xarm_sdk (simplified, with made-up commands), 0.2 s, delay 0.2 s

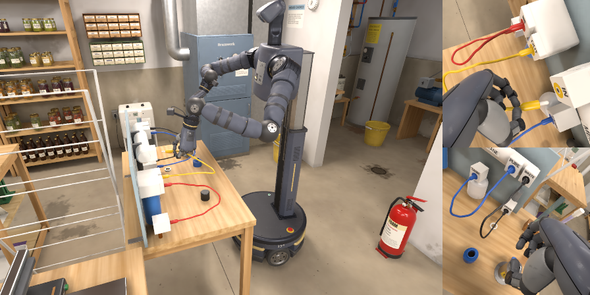R 469 5 271, -3 13 -99, 97 23 0, 8, tips 18 30 106, 18 64 108, 6 43 74, -10 41 66, -21 40 60. L 608 374 245, 50 -52 -69, 11 -76 64, 0, tips 18 -37 107, 20 -52 109, 6 -45 62, -10 -43 56, -22 -42 51. Base. Camera 595 1388 766, -16 -88 -45, -98 19 -1
right.set_servo_cartesian([468.7, 5.4, 271.1, -179.8, -8.0, 103.1])
right.set_gripper_position(71)
right.move_thumb(17.6, 30.3, 106.1)
right.move_index(17.7, 63.7, 107.6)
right.move_middle(6.2, 43.1, 74.0)
right.move_ring(-9.7, 40.5, 66.1)
right.move_little(-21.1, 39.6, 59.6)
left.set_servo_cartesian([608.3, 374.0, 245.2, 137.2, -18.7, 24.9])
left.set_gripper_position(0)
left.move_thumb(17.9, -37.4, 106.8)
left.move_index(19.9, -51.9, 108.9)
left.move_middle(6.3, -44.8, 62.4)
left.move_ring(-10.4, -43.2, 55.7)
left.move_little(-22.5, -42.4, 50.6)
base.move(0.0, 0.0, 0.0)

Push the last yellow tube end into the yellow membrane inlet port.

right.set_servo_cartesian([468.7, 5.3, 271.1, -179.8, -8.0, 103.1])
right.set_gripper_position(72)
right.move_thumb(17.5, 30.3, 106.1)
right.move_index(17.6, 63.3, 107.6)
right.move_middle(6.6, 43.5, 73.5)
right.move_ring(-9.8, 40.7, 65.3)
right.move_little(-20.9, 39.6, 59.7)
left.set_servo_cartesian([616.1, 377.7, 246.7, 137.2, -19.1, 30.6])
left.move_thumb(18.6, -48.9, 100.3)
left.move_index(21.0, -40.2, 101.5)
left.move_middle(6.3, -44.8, 62.6)
left.move_ring(-10.4, -43.3, 55.9)
left.move_little(-22.1, -42.4, 50.8)
